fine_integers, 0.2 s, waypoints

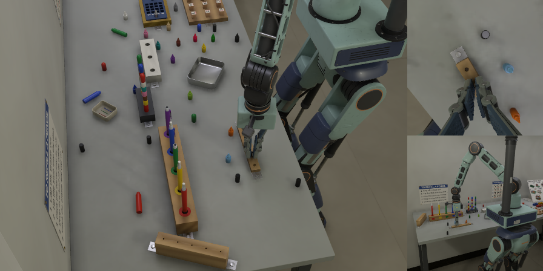R 352 289 818, 0 -1 -100, 95 -30 0, 6. Base. Camera 696 1126 1921, -16 -63 -76, -97 24 0
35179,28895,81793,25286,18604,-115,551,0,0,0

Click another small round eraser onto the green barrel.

36148,29068,84393,25290,18604,-106,0,1,-7,-1
